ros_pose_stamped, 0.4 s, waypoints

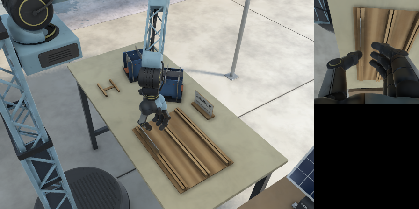R 393 -254 984, 5 1 -100, 100 -5 5, 22, tips 0 -24 175, 30 21 178, 0 22 178, -30 21 178. Camera -106 -1020 1940, 41 61 -67, 83 -56 0
pose: {position: {x: 0.3930, y: -0.2537, z: 0.9844}, orientation: {x: 0.724, y: 0.689, z: 0.023, w: 0.015}}
gripper: {position: 0.0223}
thumb: {thumb_x: 0.0000, thumb_y: -0.0240, thumb_z: 0.1754}
index: {index_x: 0.0303, index_y: 0.0213, index_z: 0.1777}
middle: {middle_x: 0.0000, middle_y: 0.0216, middle_z: 0.1778}
ring: {ring_x: -0.0303, ring_y: 0.0211, ring_z: 0.1777}

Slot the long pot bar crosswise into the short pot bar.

pose: {position: {x: 0.3715, y: -0.2975, z: 0.9240}, orientation: {x: 0.722, y: 0.692, z: 0.019, w: 0.017}}
gripper: {position: 0.0224}
thumb: {thumb_x: 0.0000, thumb_y: -0.0243, thumb_z: 0.1753}
index: {index_x: 0.0303, index_y: 0.0214, index_z: 0.1777}
middle: {middle_x: 0.0000, middle_y: 0.0217, middle_z: 0.1778}
ring: {ring_x: -0.0303, ring_y: 0.0212, ring_z: 0.1777}
